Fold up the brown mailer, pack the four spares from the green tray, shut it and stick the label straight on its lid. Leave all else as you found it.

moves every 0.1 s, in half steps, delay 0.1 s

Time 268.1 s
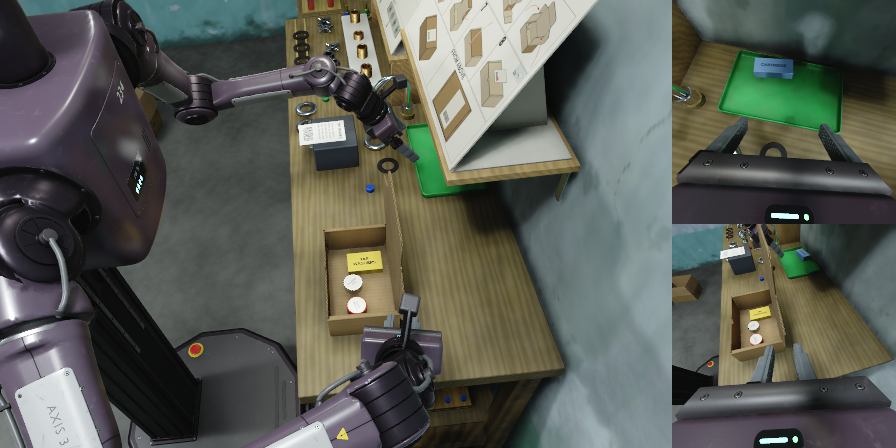C551 R513687352509563577599500488027e439634266 L533712486559580512521500402103e412667480

L587526542502496496500
L580524529501496494500
L565520518501494494500
L536510507
hold
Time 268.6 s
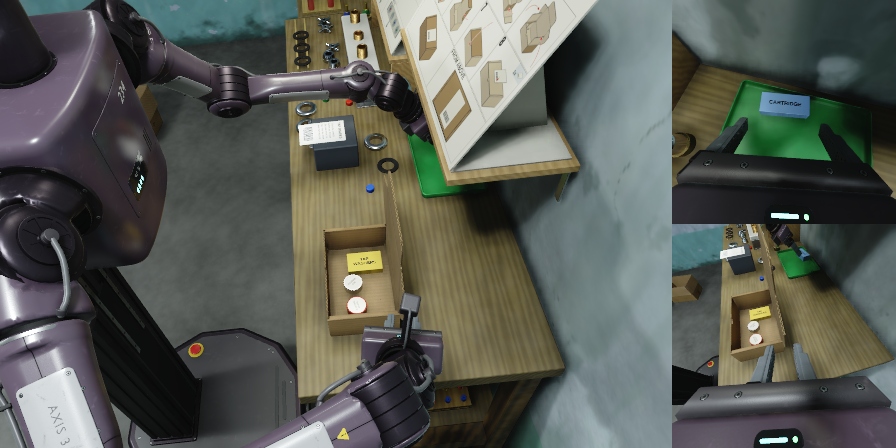C551 R514687352509563577599501488027e439634266 L552718494561578515525500403103e429662478

hold
hold
hold
hold
L500500498
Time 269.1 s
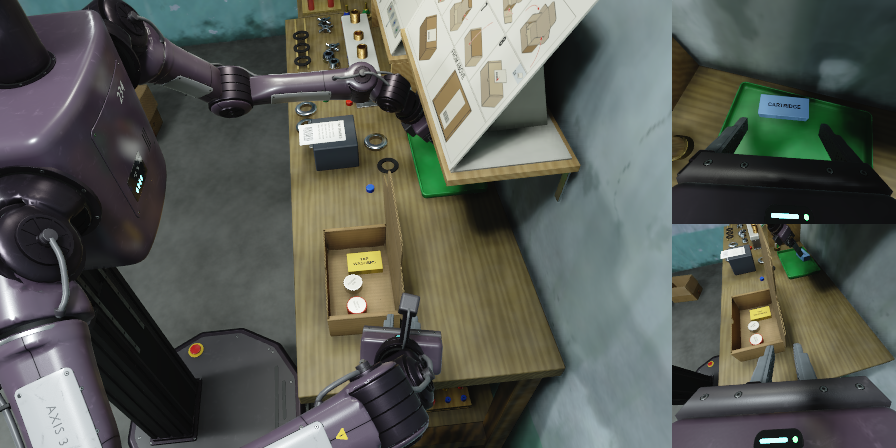C551 R513687352509563577599500488027e439634266 L552718494561578516525500403103e430662477

L500500496
hold
hold
hold
L529514509
L561528517
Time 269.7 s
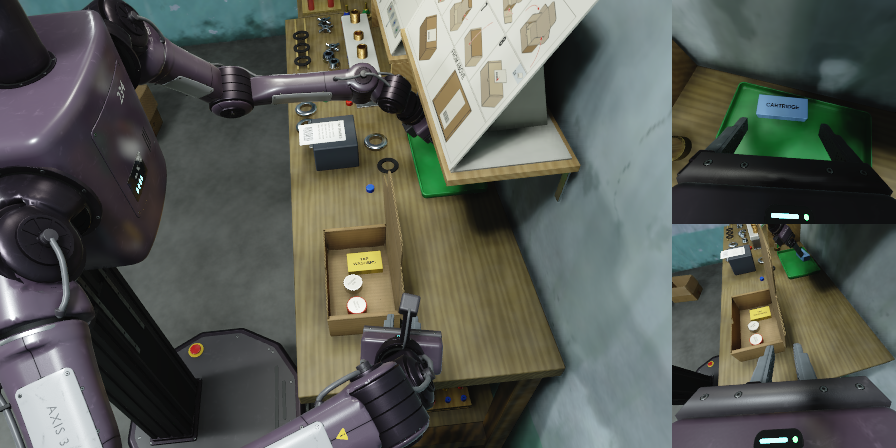C551 R513687352509563577599500488027e439634266 L553719494561578516525500403103e434661476

L557534513
L534532507
L512518503
hold
hold
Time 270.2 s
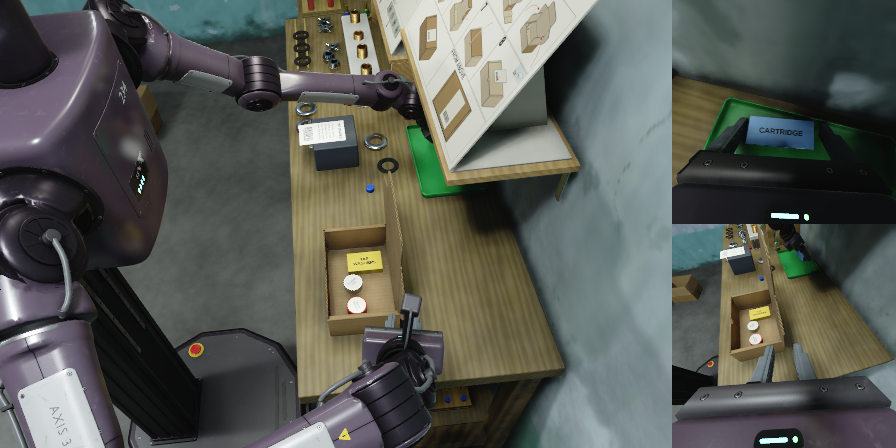C551 R514687351509563577599501488027e439634266 L564727497561578516525500403103e447653471

L496496500500500500497
L498498500500500500496
L498498498
hold
L496496500500500500497
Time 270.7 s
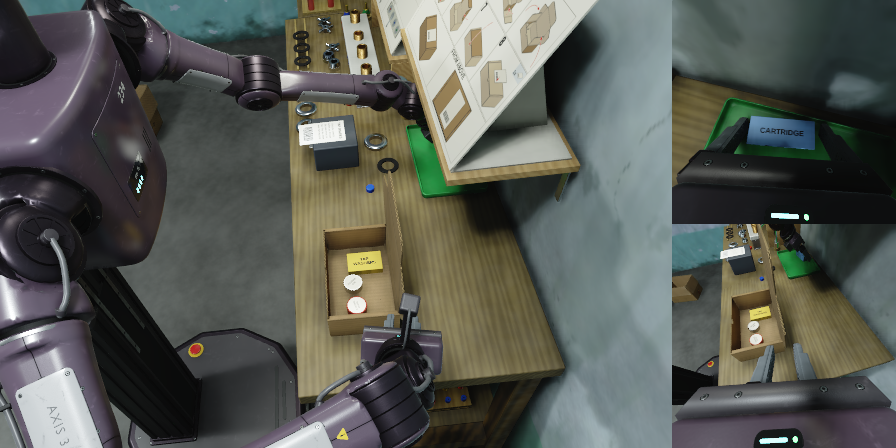C551 R513687352509563577599501488027e439634266 L564727497561578516525500403099e447653471

hold
L496498500500500500497
hold
L496496498500500500497
hold
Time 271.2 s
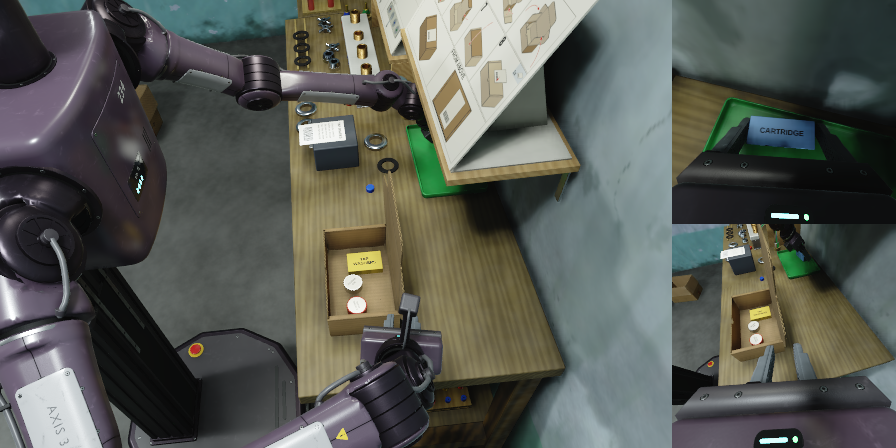C551 R513687351509563577599500488027e439634266 L564727497561578516525500403093e447653470

L496498500500500500497
hold
L496498500500500500497
hold
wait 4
L492496499
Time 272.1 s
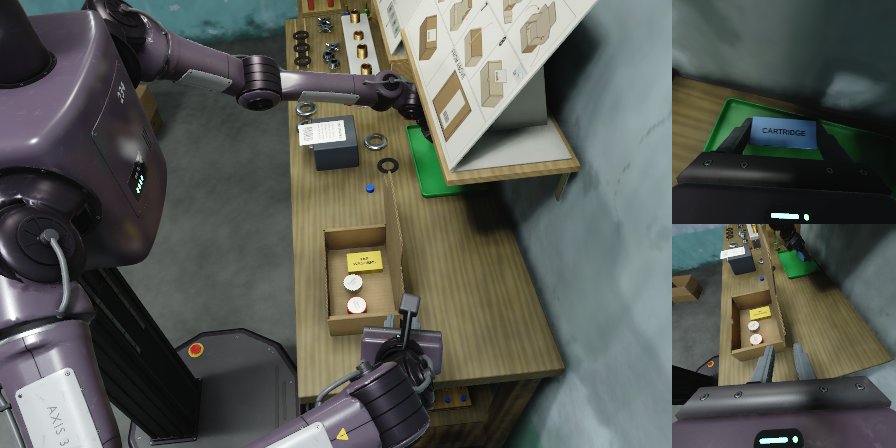C551 R513687351509563577599500488027e439634266 L564727497561578516525500403085e447653470

hold
hold
hold
L482478496
L463462491
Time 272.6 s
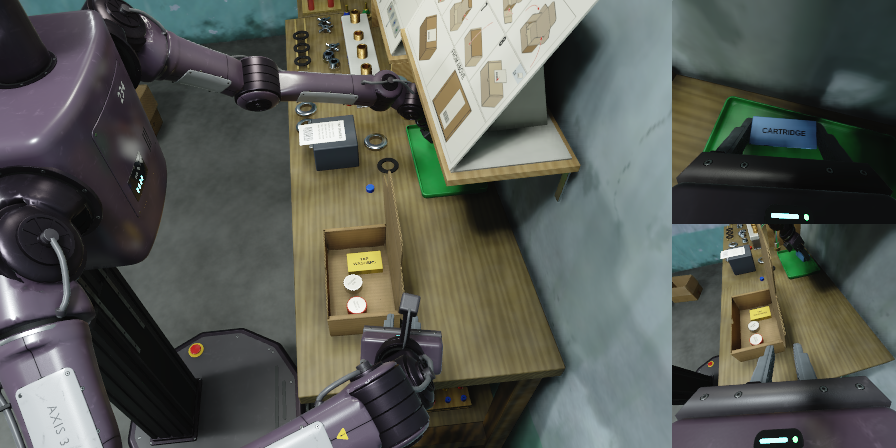C551 R513687352509563577599501488027e439634266 L563726496561578516525500403085e444655472

L435460486500502498500
L415462479e409536536
L406464472500504500500
L405466462
L408470452500504500500
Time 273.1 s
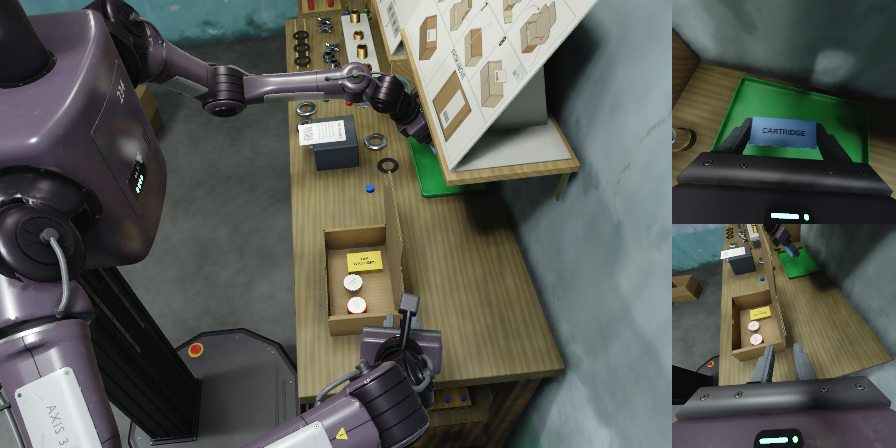C551 R513687352509563577599500488027e439634266 L543716491562577515523501403085e418665481

L413470442500504500500
L417468437498504502500
L419466433498504502500
L419466433500504500500
L420468431500504500500
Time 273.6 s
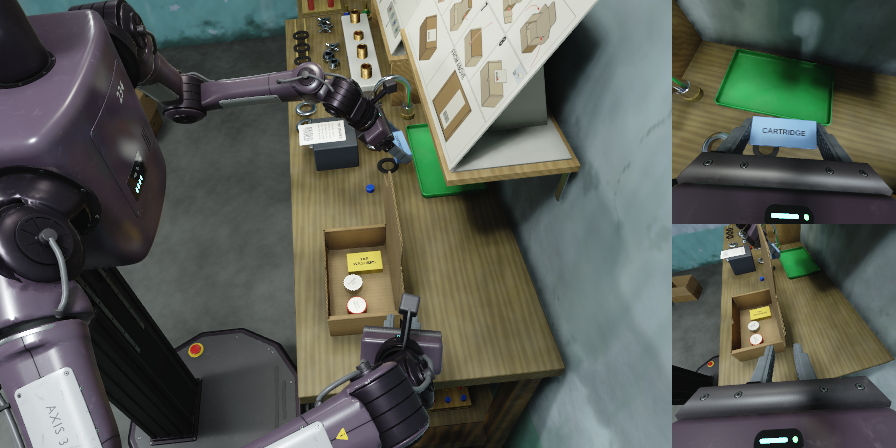C551 R513687352509563577599500488027e439634266 L520707474562578512519500402085e397668481

L424468427500504500500
L428470424500504500500e458498496
L437474416498504502500e470496501
L448480409498504502500e487492507
L460484400500504500500e514486523
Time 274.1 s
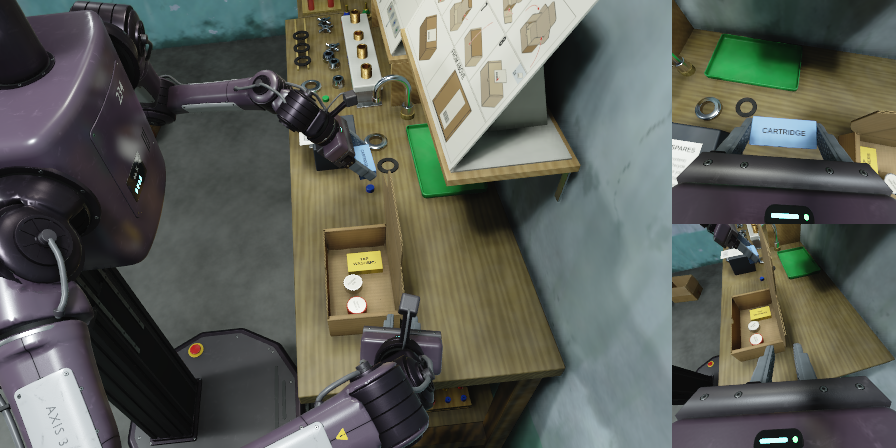C551 R513687351509563577599500488027e439634266 L501699452562578510515500401085e386666482

L471488395500504500500e545482536
L481494394500504500500
L489498393498504500500
L497504391498504502500
L503510390500506502500
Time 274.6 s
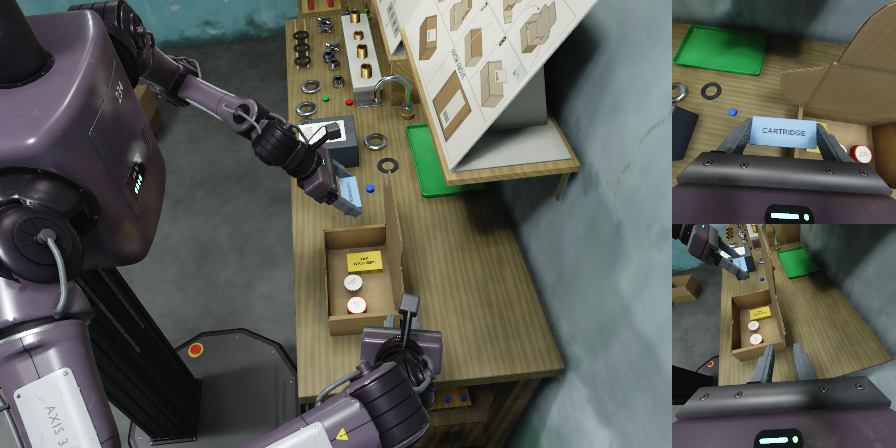C551 R513687352509563577599500488027e439635266 L495697424562578508512500401085e407662488

L506510388500506500500
L507510390500506500500
L513522397
L518538407498504500500
L526562434498506500500
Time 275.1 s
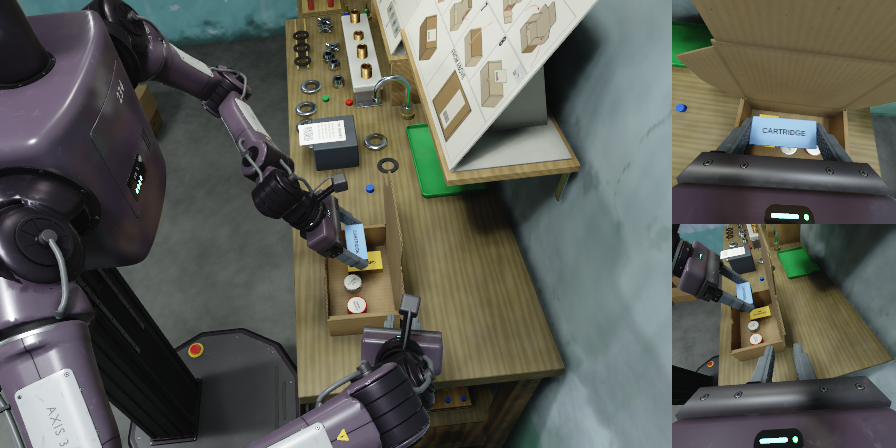C551 R513687351509563577599500488027e439634266 L499702394562578506509501400085e433663473

L531584465
L531590489498504502500
L526584500e517496483
L516562505e513496489
L506534504500500500508e505500492
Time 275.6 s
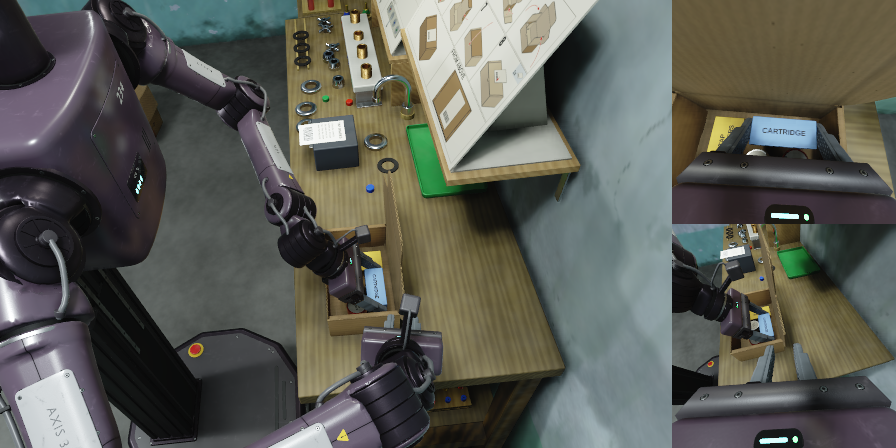C551 R513687351509563577599500488027e439634266 L507724387561579504506501400085e440662466

L498514502
hold
hold
hold
hold
